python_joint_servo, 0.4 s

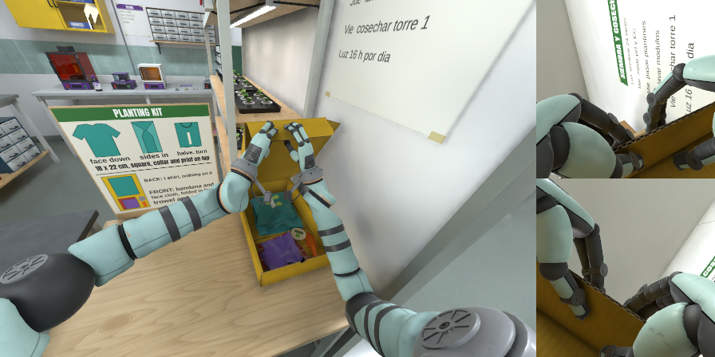R joints 22 20 15 110 -18 25 27, 533 -312 1210, 93 16 32, -33 6 94, 24, tips 13 25 104, 18 62 105, 4 61 105. L joints 87 6 -70 67 -66 -47 149, 536 -271 1213, 65 -76 0, 14 13 -98, 0, tips 13 -39 103, 18 -49 105, 4 -50 104. Torso joints 260. Base. Head -27 30. Camera 131 -43 1403, 71 -39 -58, -45 -89 5
right.servo_j([0.379, 0.345, 0.266, 1.913, -0.306, 0.433, 0.472])
right.gripper.move(0.024)
right.move_thumb(0.013, 0.025, 0.104)
right.move_index(0.018, 0.062, 0.105)
right.move_middle(0.004, 0.061, 0.105)
left.servo_j([1.524, 0.110, -1.225, 1.175, -1.158, -0.826, 2.593])
left.gripper.move(0.000)
left.move_thumb(0.013, -0.039, 0.103)
left.move_index(0.018, -0.049, 0.105)
left.move_middle(0.004, -0.050, 0.104)
torso.move(0.260)
base.move(0.000, 0.000, 0.000)
head.move(-0.469, 0.525)

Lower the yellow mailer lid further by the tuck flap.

right.servo_j([0.380, 0.345, 0.265, 1.911, -0.306, 0.433, 0.472])
right.gripper.move(0.027)
right.move_thumb(0.012, 0.021, 0.105)
right.move_index(0.018, 0.060, 0.105)
right.move_middle(0.003, 0.059, 0.106)
left.servo_j([1.524, 0.111, -1.225, 1.174, -1.154, -0.822, 2.590])
left.move_thumb(0.017, -0.064, 0.087)
left.move_index(0.016, -0.029, 0.095)
left.move_middle(0.004, -0.042, 0.101)
